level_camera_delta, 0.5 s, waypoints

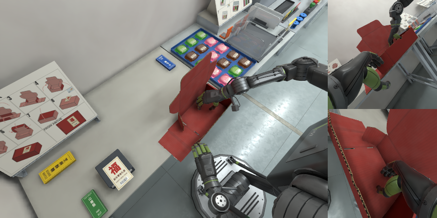R 234 799 449, -1 100 0, -99 -1 12, 41, tips 15 24 123, 21 82 125, 4 78 125, -12 83 121, -28 85 109. L 179 782 200, -12 77 63, 13 64 -76, 60, tips 15 -9 124, 21 -85 125, 4 -84 125, -12 -85 122, -28 -87 109. Base. Camera 1597, 0 87 48, 100 0 0

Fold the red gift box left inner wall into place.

R504512500500500498518t499485501i500503500m500506501r500500500l500500500 L488494561493472496501t500500500i500500500m500500500r500500500l500500500
